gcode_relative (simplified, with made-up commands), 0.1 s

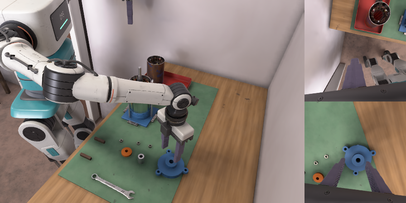R 564 -387 87, 0 0 -100, 55 -84 -1, 60. L 392 274 302, 0 0 -100, -12 -99 0, 0. Base. Camera 471 -867 737, 3 76 -65, 100 -2 2

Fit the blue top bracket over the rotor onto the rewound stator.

T1 G91 G1 X0.8 Y-1.3 Z-1.3
